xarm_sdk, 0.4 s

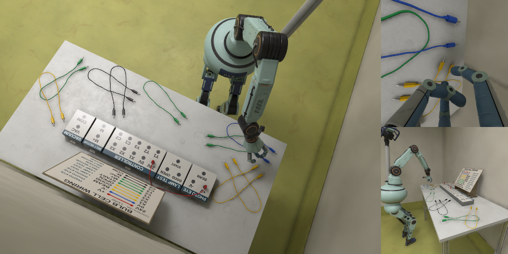R 514 126 83, 32 42 -85, 77 41 49, 33, tips 0 28 102, 20 11 146, -20 12 147. Base. Camera 881 -323 1531, -31 8 -95, -9 99 11
arm.set_servo_cartesian([514.2, 125.5, 83.4, 149.8, -11.0, 124.3])
arm.set_gripper_position(199)
arm.move_thumb(0.0, 28.1, 102.3)
arm.move_index(19.7, 11.3, 146.2)
arm.move_middle(-19.8, 11.9, 147.0)
base.move(0.0, 0.0, 0.0)

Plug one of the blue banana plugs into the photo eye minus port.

arm.set_servo_cartesian([514.6, 166.7, 77.5, 148.9, -3.5, 140.4])
arm.set_gripper_position(201)
arm.move_thumb(0.0, 28.5, 101.5)
arm.move_index(19.8, 11.5, 146.1)
arm.move_middle(-20.4, 12.1, 147.0)
base.move(0.0, -0.2, 0.0)
